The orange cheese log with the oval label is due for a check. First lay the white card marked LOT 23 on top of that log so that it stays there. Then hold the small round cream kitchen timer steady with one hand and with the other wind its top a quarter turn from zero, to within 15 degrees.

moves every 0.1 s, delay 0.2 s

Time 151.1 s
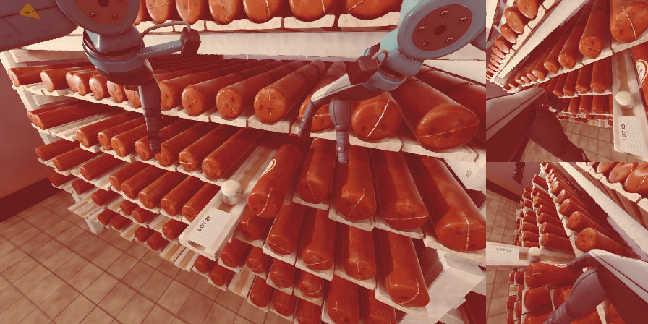C531 R536544335500600500465500594096t515488623i521606624m504606625e609503277 L457538333500600500535500406096t515512623i521394624m504394625e411509265

hold
R501504500500499501500t500506501i500494501m500494500
R502509499499498502500t500511501i500489501m500488500
R503518497499497505500t500508501i500491501m500488500
R504528496499495508500t500506500m500495500
R504537495498493511500t500501500
R503543495498491513500t500505501i500497500m500499500
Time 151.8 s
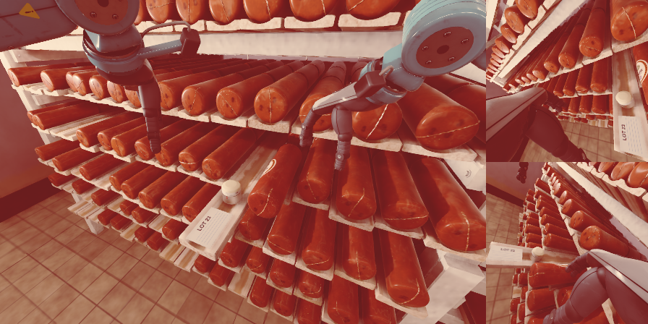C531 R537551334493600499461498592082t515498624i521595626m504595625e615512278 L457538333500600500535500406096t515512623i521394624m504394625e411509265

R500546495498490514500t500503500i500498500m500497500
R495545496499489513500i499500500m500499500e506604508
R488543497500488512500t500503500i500499500m500499500
R483541499500488511500t499500500i500499500m500499500
R475536501501487509500t500503500i500497500m500498500
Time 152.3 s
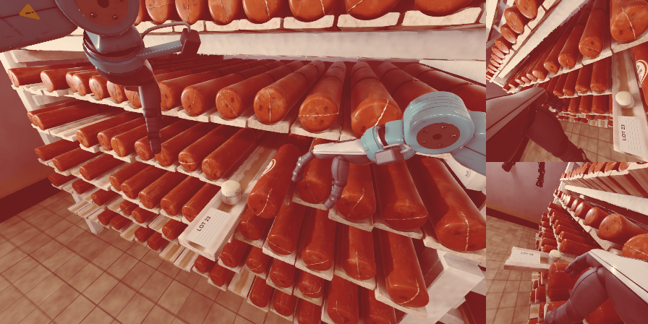C531 R534575331470595493445489583077t515502625i521594626m504594625e621559281 L457539333500600500535500406096t515512623i521394624m504394625e410509265

R469531503503487507500t500499500i500499500m500499500e489521510
R463526506505487505500e479530520
R457522508505488502500e467538528
R453517508506489498500e457536533
R450513508506490495500
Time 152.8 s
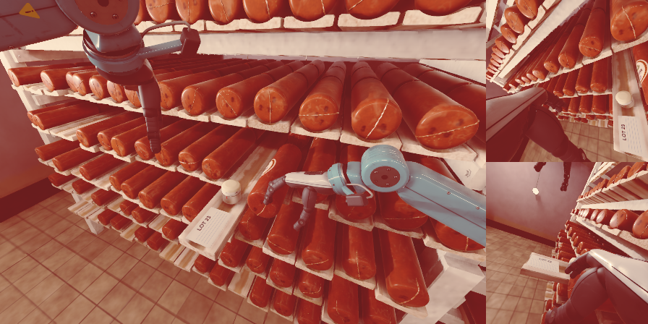C531 R517590333462592489429479567075t515502625i521592626m504592625e611575288 L457538333500600500535500406096t515512623i521394624m504394625e411509265

R449511507506490492500
R449511507506491489500
R451512507506492488500
R452513506506493487500
R456512504506493487500
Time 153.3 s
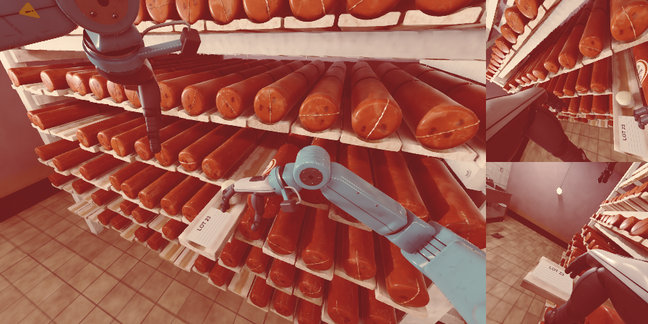C531 R493597337477597493416484552075t515502625i521592626m504592625e589585303 L457538333500600500535500406096t515512623i521394624m504394625e411509265

R462511503505495488500
R472509503503496490500
R482507502502498493500
R491504501501499497500
hold
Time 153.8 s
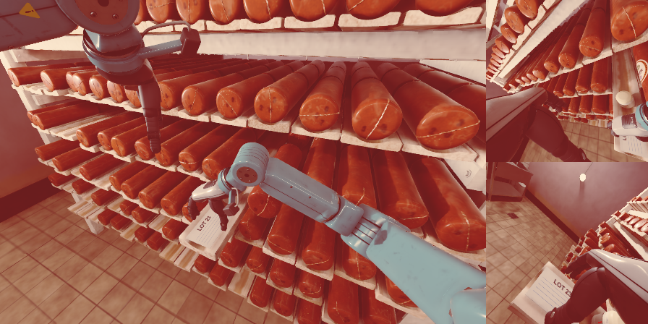C531 R474603339498600499409499542075t515502625i521592626m504592625e563584314 L457538333500600500535500406096t515512623i521394624m504394625e411509265

hold
hold
hold
R500505500
R500510499
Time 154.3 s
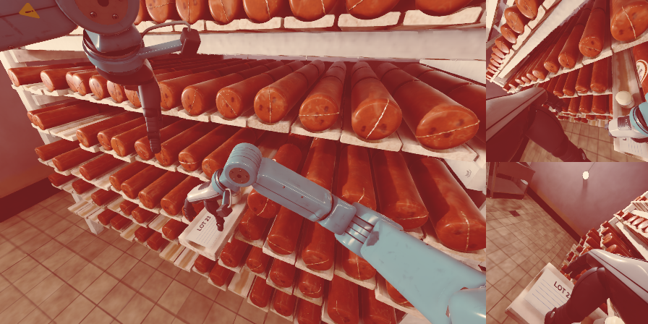C531 R473603339500600500409500542075t515502625i521592626m504592625e560583314 L457538333500600500535500406096t515512623i521394624m504394625e411509265

R500514498
R500515499
R499512500
R500508500
R500504500
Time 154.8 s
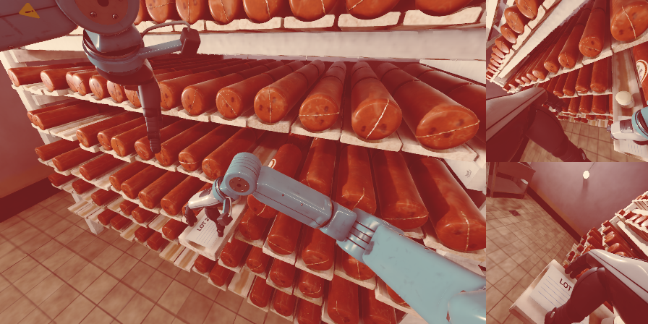C531 R473610339500600500409500542075t515502625i521592626m504592625e561586313 L457538333500600500535500406096t515512623i521394624m504394625e411509265

R500503500
hold
R500502500t500499500
Rt500501500i500498500m500497500
Rt500507500i500493500m500492500
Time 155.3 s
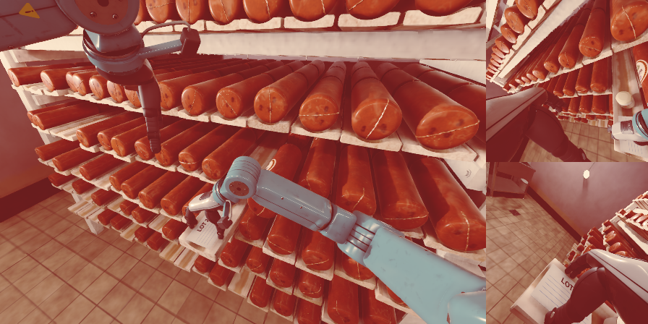C531 R473611339500600500409500542075t515502625i521592626m504592625e561587312 L457538333500600500535500406096t515512623i521394624m504394625e411509265

Rt500511500i500489500m500488500
Ri500489500m500488500
Rt500510500i500496500m499500500
Rt500503500i500496500m500502500
Rt500501500i500498500m500499500
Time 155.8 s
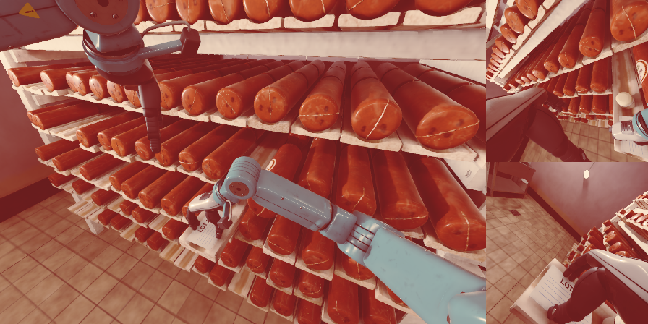C531 R473611339500600500409500542057t515510625i521581626m504583626e561587312 L457538333500600500535500406096t515512623i521394624m504394625e411509265

R500500500t500501500i500496500m500497500
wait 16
R500500500
R501498500
R502492499
R503484499501500500500
R506474498
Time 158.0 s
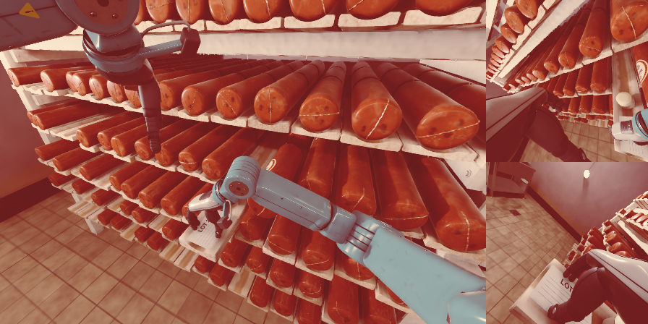C531 R473611339500600500409500542057t515510625i521581626m504583626e561587312 L457538333500600500535500406096t515512623i521394624m504394625e411509265

R510465497
R516459497
R523457499
R529461503
R534469509499499500500
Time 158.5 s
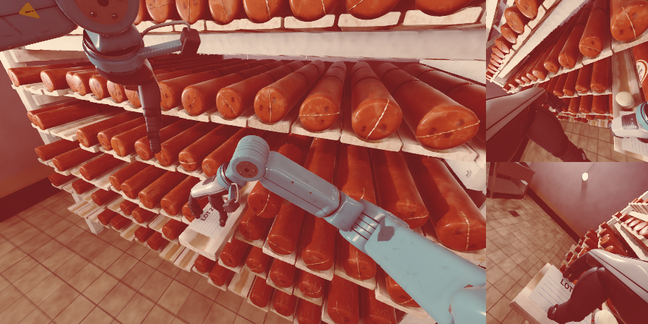C531 R477596338500600501409499542057t515509625i521580626m504583626e563581315 L457538333500600500535500406096t515512623i521394624m504394625e411509265

R537479517
R539488524
R540494530
R540498533
R537502532
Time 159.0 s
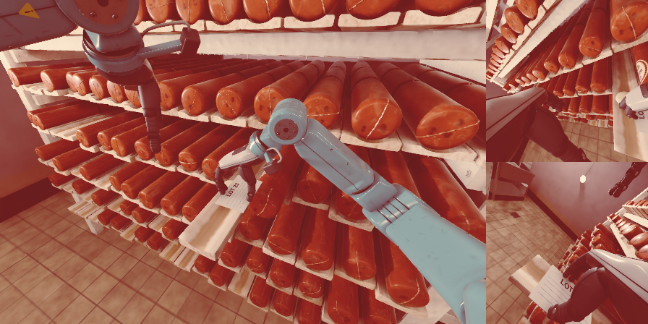C531 R495581344499600500409499541057t515509625i521580626m504583626e574573316 L457538333500600500535500406096t515512623i521394624m504394625e411509265

R533505528
R525508522
R518510517
R510511510
R505509506
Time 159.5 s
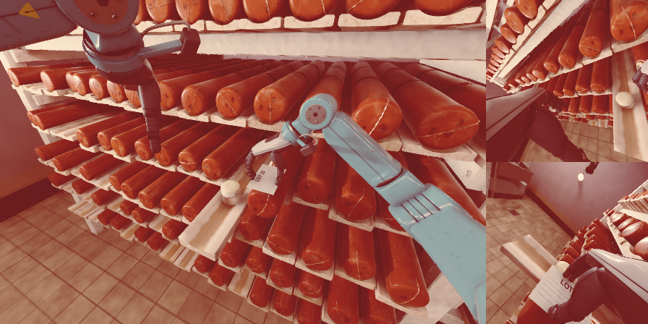C531 R514583360499600500409500541057t515509625i521580626m504583626e585571313 L457538333500600500535500406096t515512623i521394624m504394625e411509265

R502506502
R500504500
hold
hold
hold
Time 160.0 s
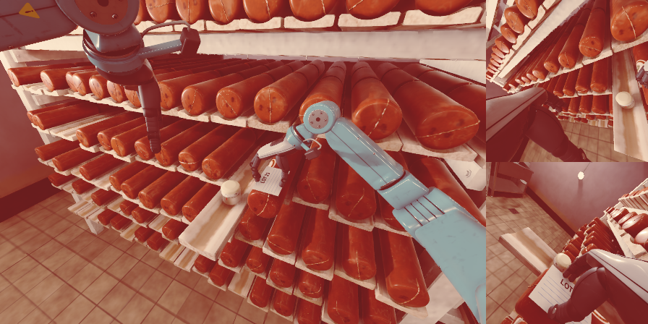C531 R516587362500600500409500541057t515509625i521580626m504583626e585572312 L457538333500600500535500406096t515512623i521394624m504394625e411509265

R499500501
hold
R498499501t501500500i500501500m500501500
Rt500496500i500507500m500505500
R499499500t500493500i500510500m500508500
R500498500i500510500m500508500
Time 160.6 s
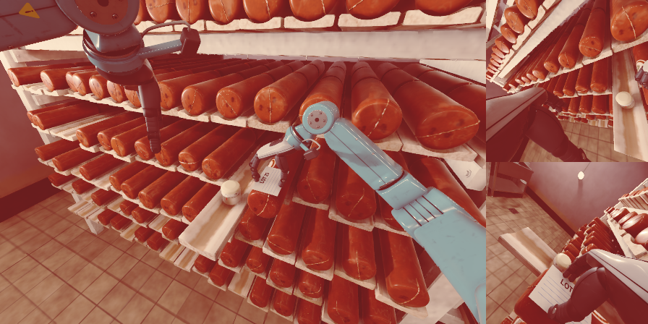C531 R515587363500600500409500541057t515509625i521581626m504583626e585572313 L457538333500600500535500406096t515512623i521394624m504394625e411509265

R500492500
R500486500
R500484500
R500485500
R500490500
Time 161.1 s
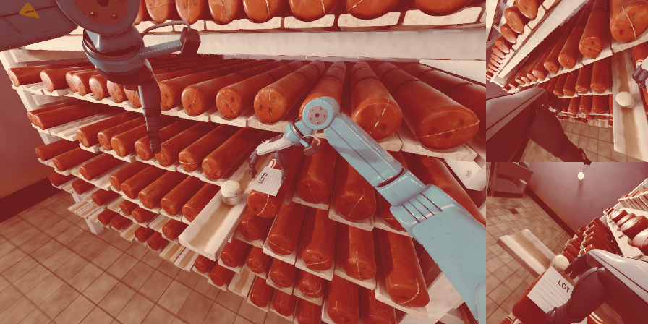C531 R515583363500600500409500541074t515503625i521592626m504591626e584570314 L457538333500600500535500406096t515512623i521394624m504394625e411509265

hold
hold
hold
R497499501500502500500 L499505503501500498500t500495501i500505501m500506500
R494498501501504500500 L498511506501500496500t500489501i500511501m500511500
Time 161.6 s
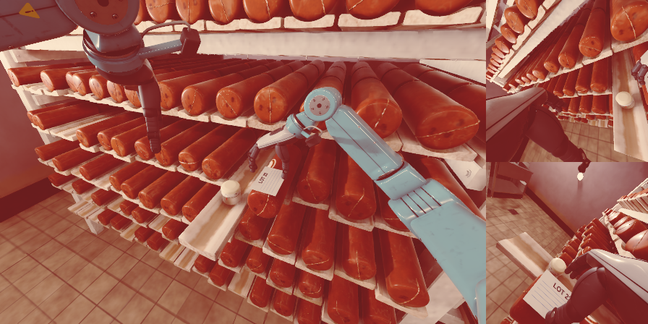C531 R515579363500600500409500541074t515502625i521592626m504592626e583569315 L457538333500600500535500406096t515512623i521394624m504394625e411509265

R489496502501508500500 L496520512502500492500t500489501i500512501m500512500
R485495503500511500500 L494528517504501489500t500494500i500505500m500505500
R481495504500514500500 L493536521505501486500t500495500i500504500m500505500
R478494504501516500500 L494540523506500483500i500502500m500501500
R478495505501517500500 L495541523506500482500t500490501i500506501m500504500
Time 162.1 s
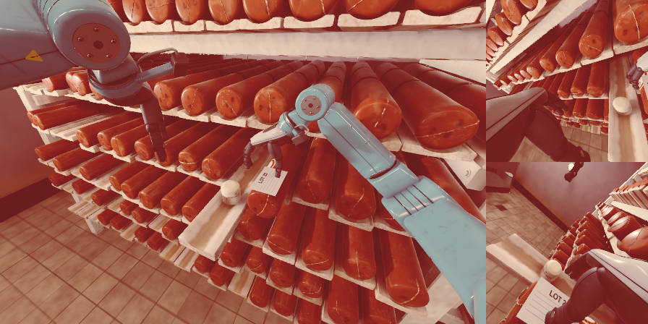C531 R509577364500600501417500555074t515502625i521592626m504592626e579568317 L456550340516599505534500406080t515500624i521406626m504405625e403519266

R478496505501517500500 L496540523506500483500t500498500i500501500m500501500
R479499505500516500500 L498539521506500483500t500492500i500504500m500503500
R480501505500516500500 L499538520506499483500t500503499i500498499m500501500
R481503506501517500500 L500536519506499483500
R481504506501517501500 L502534518506499482500t500505500
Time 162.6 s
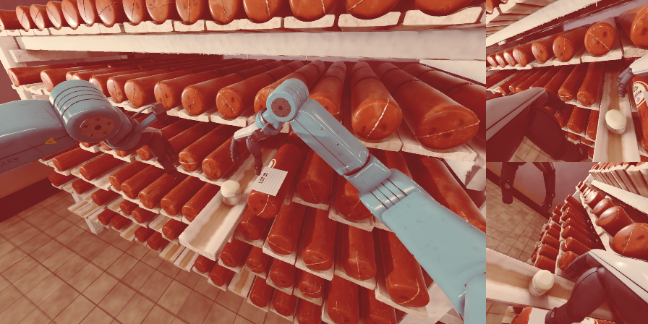C531 R498576367500600501438500578074t515502625i521592626m504592626e568567320 L455571352545588515534499406067t515493625i521411626m504409625e395539266

R484508507500517501500 L504532517507499482500
R486511508500516500500 L507531515507498483500
R490513508500515500500 L509530513507497483500
R493513508500513500500 L512528512507497483500
R496511506499509500500 L515526510507498483500
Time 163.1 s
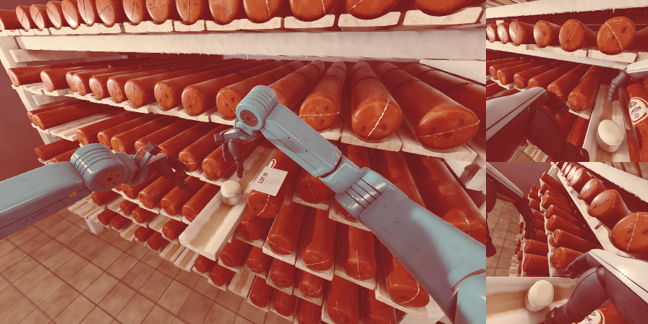C531 R490580370500600501464499593074t515502625i521592626m504592626e558567321 L459587361570567526536498407074t515498625i521408625m504409625e394558265

R497507503500505500500 L517524509507497484500
R499504502 L520523507507497484500
R500502500500501500500 L523520505508497484500
R501500500 L523517504507497485500
L521514502506497488500
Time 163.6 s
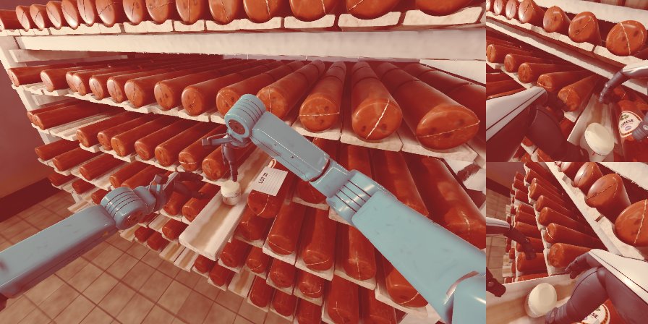C531 R488584372500600500473500596074t515502625i521592626m504592626e555568321 L469598366584540536540499408074t515498625i521408625m504409625e403579263

L515510501505497491500
L510506500503498494500
L505503500
hold
hold
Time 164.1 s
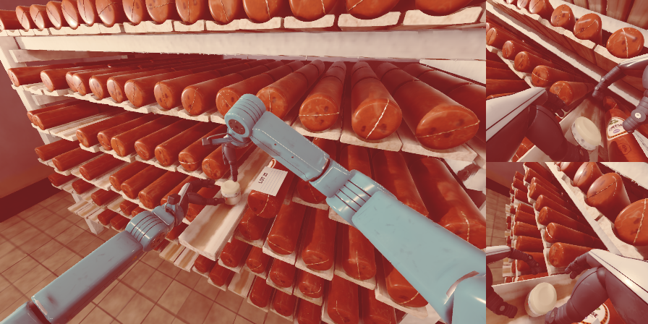C531 R488584372500600500473500596074t515502625i521592626m504592626e555568321 L476602367588524541543500410074t515498625i521408625m504409625e412591261

hold
L504502502
L509505505501499500500
L513508508
R500502500 L515510508
R499509500 L516510508e522503506
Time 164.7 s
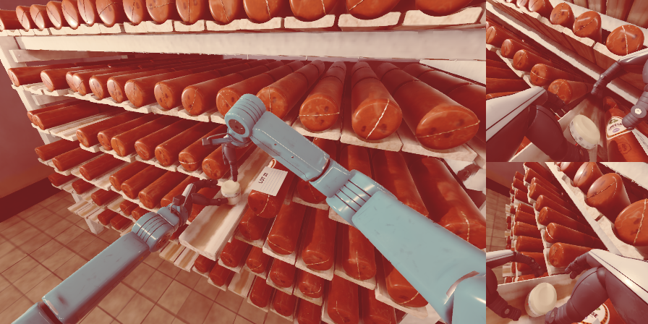C531 R489584372500600500473500596074t515502625i521592626m504592626e555568321 L479604368587524542544500410074t515498625i521408625m504409625e415592261

R498518500 L515510507e522503505
R498525501 L512508506e518501504
R499528501 L508505505t500498500i500504500m500503500e512500503
R499526500 L504503503t500492500i500510500m500508500
R500522500 Lt500488500i500513500m500512500
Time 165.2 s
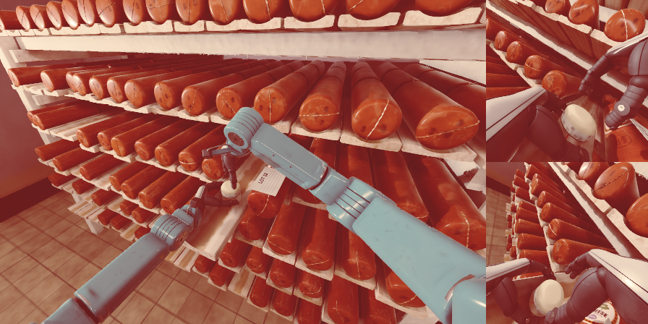C531 R488594373500600500473500596074t515502625i521592626m504592626e555573319 L487609372587524542544500410073t515497625i521409625m504409625e426593264

R500516500 L500500500t500489500i500511500m500511500
R500511500 Lt500502500i500505500m500505500
R500506500 Lt500495500m500501499
Lt501486499i500507500m500502499
Lt501479498i500510499m500504499
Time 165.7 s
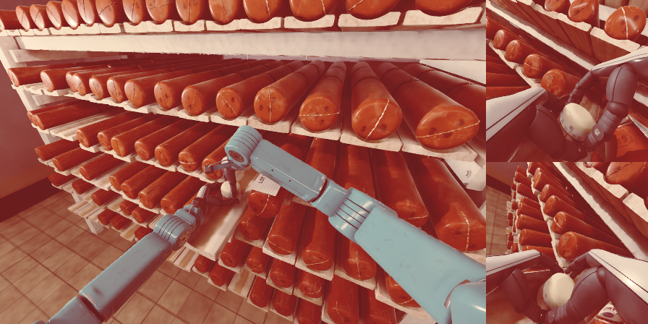C531 R488601373500600500473500596074t515502625i521592626m504592626e557577318 L487609373587524543544500410059t515493625i521419625m504418626e427593264

Rt500501500m500497500 Lm500505499
Rt500507500i500494500m500492500 Lt501480498i499513498m500508499
Rt500510500i500491500m500488500
Rt500510500i500491500m500488500
Rt500509500i500491500m500495500
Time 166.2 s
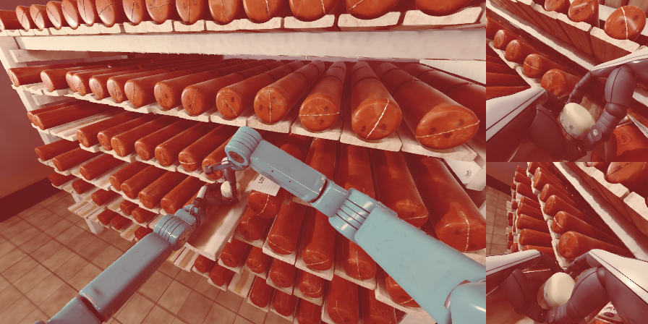C531 R488601373500600500473500596063t515508625i521587626m504585626e556577318 L487609373587524543544500410056t515490624i521420625m504418625e427593264

Rt500501500i500501500
Rt501508500i500498500m500497499
Rt501515498i500494499m500494498
Rt501518498i500491499
Rt501519497i500489498m501491498
Rt501519498i500488499
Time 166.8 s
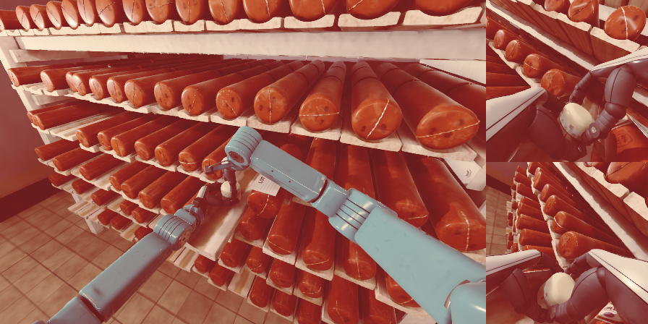C531 R488601373500600500473500596056t515511625i521582626m504581625e556577318 L487609373587524543544500410056t515490625i521420625m504418625e427593265

Ri500489499m501490499
hold
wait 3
R499500500500507500500
R499500500500515500500
R499500499500524500500e483497501
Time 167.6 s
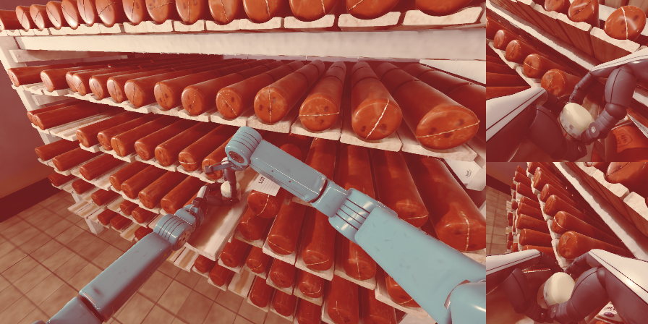C531 R488601373500600500474500597055t515510625i521581625m504580626e556577318 L487609373587524543544500410056t515490625i521420625m504418625e427593264

R499500500500531500500
R500500500500535500500
R499500500500538500500
R499499500500539499500 Lt499480498
R499500499500539499500
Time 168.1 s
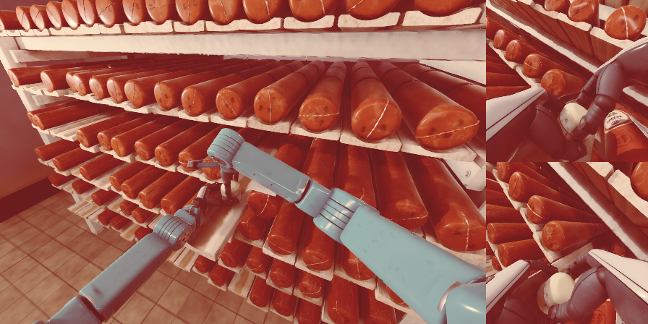C531 R488602373500600500518500598055t515510625i521581625m504580626e547576318 L487609373587524542544500410056t516490625i521420625m504418625e427593265

R498500499500538500500e467474501
R498500499500538500500e472459504
R500500500500537500500e468460499
R499499501500534500500
R499499500500526500500t504520498i499490499m500491498e462473486
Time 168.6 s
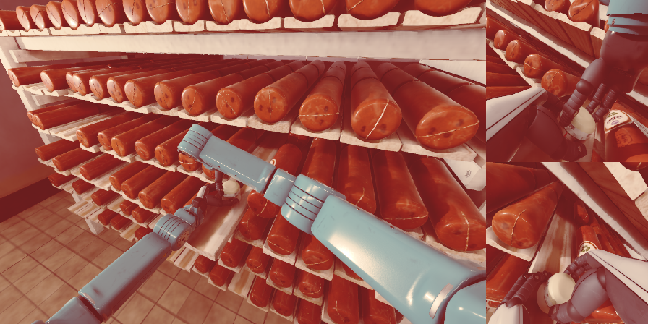C531 R488601373500600500581500559055t514511625i521581625m504580626e525561317 L487609373587524543544500410056t515490625i520420625m504418625e427593265

R499500500500517500500
R500499500500512500500e462477478
R501499499501507500500e471484480
R500499499501503500500
hold
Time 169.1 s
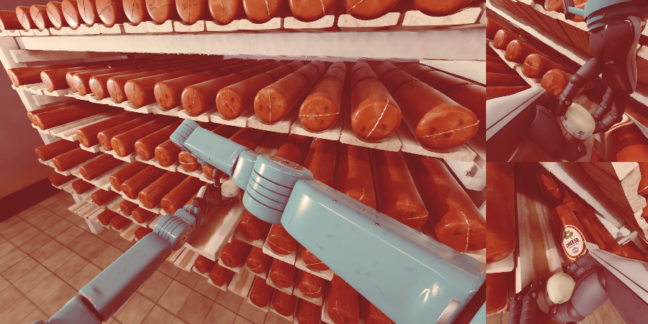C531 R488602372500600500597500525055t515511625i521581625m504580626e507550308 L487609373587524542544500410056t515490625i520419625m504418625e427593265

hold
Rt501516498i500491499m500493498
Rt500506500i500497500m500497500
Rt500499500i500501500m500501500
Rt500499500i500501500m500501500
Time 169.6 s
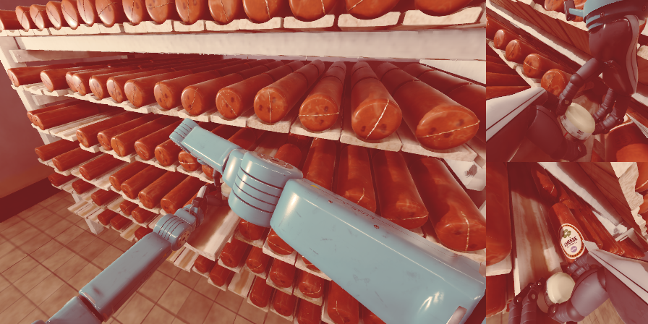C531 R488602372500600500597500524055t516511625i521582625m504580626e506549307 L487609373587524542544500410056t515490625i520419625m504418625e427593264

Rt500498500i500502500m500502500
R501500500t501498500i500502500m500502500
Rt501495500i500505500m500506500
Rt500495500m500507499
Rt500497500m501505499
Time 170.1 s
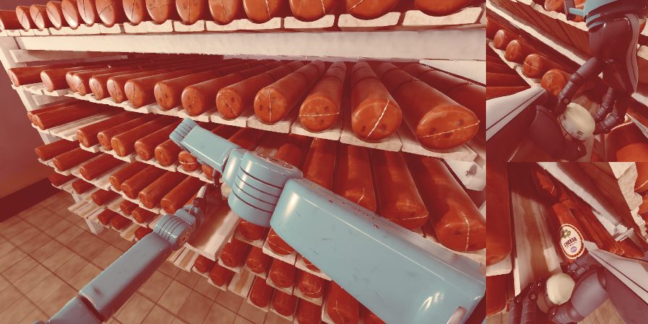C531 R488601372500600500597500524061t515507625i521584625m503583626e506549307 L487609373587524543544500410056t515490625i521419625m504418625e427593264

Rt499500500
Lt499484498i500510499m500506499
R500499500 Lt500494500i500504500m500502500
R500498500t500501500e503501502 Lt500501500i500499500m500499500
R500492500e510503508 Lt500501500m500499500
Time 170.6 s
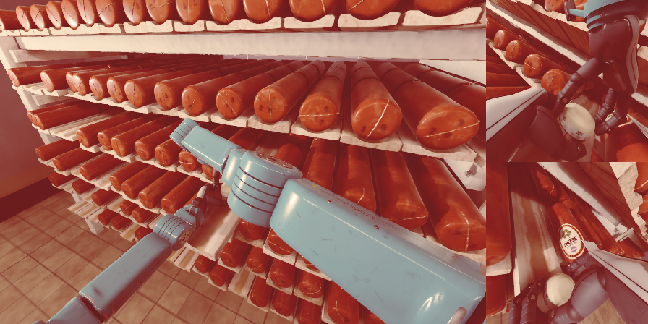C531 R488601372500600500597500524069t515504625i521588625m504589625e506549307 L487609373587524543544500410057t515490624i521419625m504418625e427593265

R500486500e506497504 Lt500501500i500498500m500498500
R499476499e500488500 L499499499t500502500i500498500m500498500
R498467497e499483500 L496497498t500505500i500494500m500495500
R496460494 L489493495t500507500i500491500m500493500
R496458493 L483489492t500504500i500493500
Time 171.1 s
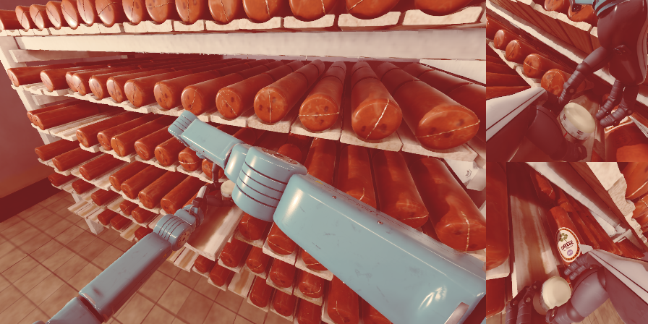C531 R487593372500600500597500524069t515505625i521588625m504589625e508545308 L487609372587524543544500410062t515493625i521417625m504415625e426593264

R498466494 L477485489
R498477495e495484494 L472481486
R499488497e500492499 L468478485
Re501496500 L468476485
R501500500 L474480488
